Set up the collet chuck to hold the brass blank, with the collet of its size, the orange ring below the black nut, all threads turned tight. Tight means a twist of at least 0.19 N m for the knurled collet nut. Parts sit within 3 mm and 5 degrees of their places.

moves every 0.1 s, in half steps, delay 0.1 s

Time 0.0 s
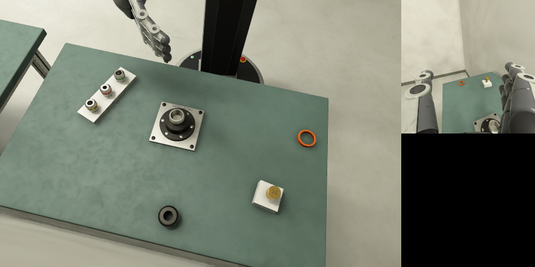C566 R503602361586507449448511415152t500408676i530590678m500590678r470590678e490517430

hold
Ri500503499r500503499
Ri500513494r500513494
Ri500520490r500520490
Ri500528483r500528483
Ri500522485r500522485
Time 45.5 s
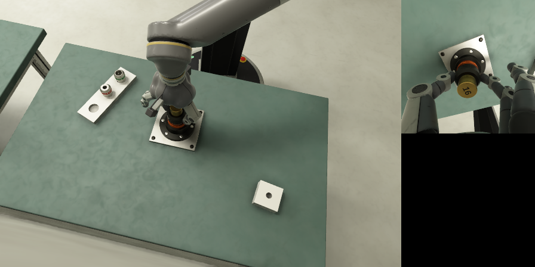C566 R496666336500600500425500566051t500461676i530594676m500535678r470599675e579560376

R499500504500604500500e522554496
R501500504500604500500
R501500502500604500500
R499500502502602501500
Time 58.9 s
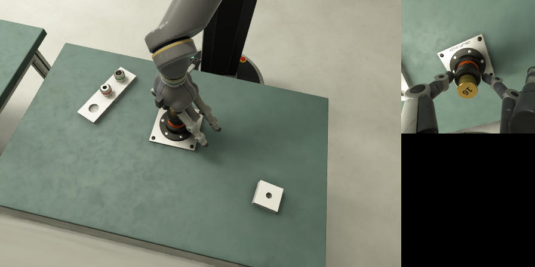C566 R497667336500600500585500447062t500456676i530625657m500542678r470625657e545528386

R502500501500398500500
R499500502500404500500
R498500501500442500500
R500500500500482500500
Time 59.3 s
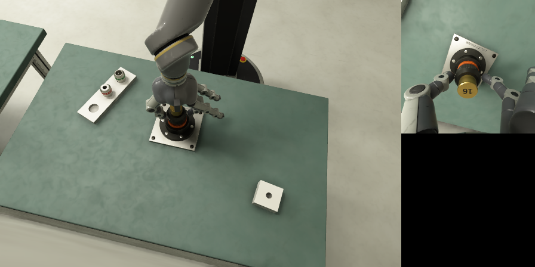C566 R497667337499600500598501522062t500456676i530625657m500542678r470625657e536524390

R502500499500498500500
hold
Rt500504500m500496500
Rt500505500m500495500
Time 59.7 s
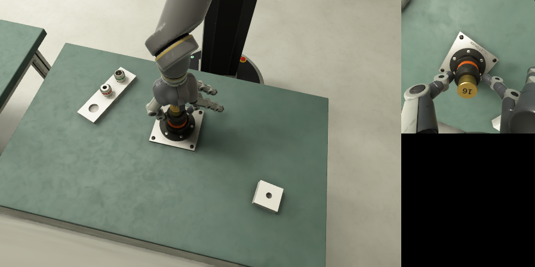C566 R497667337500600500595501531062t500456676i530625657m500542678r470625657e535524391

hold
Rt500499500m500495500
Rt500500501m500499500
Rt500505499i500498502m500492498r500498502
Rt500512498i500493506m500485497r500493506
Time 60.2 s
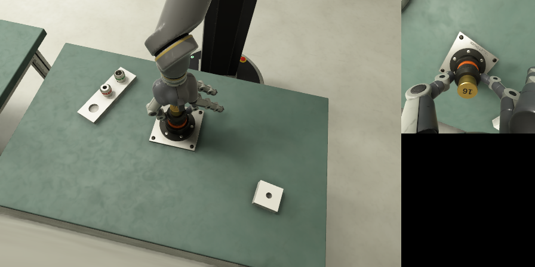C566 R497667337500600500595500530055t500458676i530624657m500537678r470624657e535524391

Rt500516497m500479495r500493506
R500498500500508500500i500492506r500492506
R500498500500544500500t500515497i500492506m500479495r500492506e524506490
R501500498500584500500i500492506r500492506
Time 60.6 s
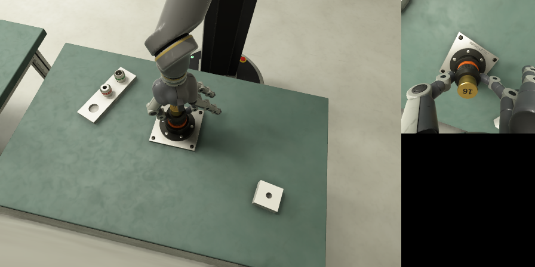C566 R497667337500600500597500523052t500460676i530616664m500536678r470616664e535524390

R501500498500602500500i500492505r500492505
R501500498500604500500i500492505r500492505e544518484
R499500498500604500500i500492505r500492505
R499500498500602500500i500492505r500492505
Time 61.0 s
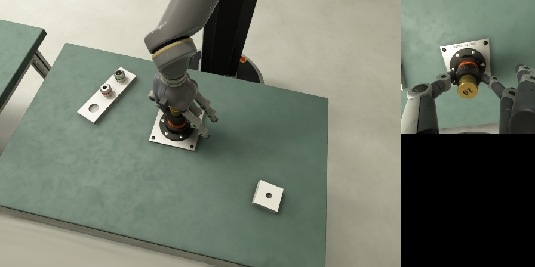C566 R497667337500600500586500449052t500461676i530607670m500536678r470607670e544527387

R498500499500602500500i500492504r500492504e547526482
R498500499502602501500
R498500499502604501500
R496500499500604500500i500496502r500496502
